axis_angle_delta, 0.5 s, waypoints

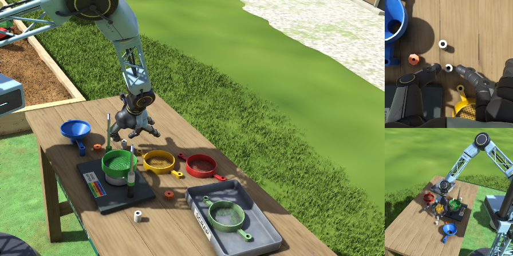R 273 574 817, -39 19 -90, 45 89 0, 33, tips 0 -30 175, 30 124 157, 0 27 178, -30 125 157. Base. Camera 1096 -392 1652, -41 75 -52, 83 54 12

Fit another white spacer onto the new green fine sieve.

position: -0.1 -0.1 -2.7; rotation: -0.18 0.59 0.79 0.5; gripper: 1.6; thumb: 0.0 1.0 0.0; index: 0.0 0.0 -0.1; middle: 0.0 -0.7 0.0; ring: 0.0 0.0 0.1
base: 0.0 0.0 0.0
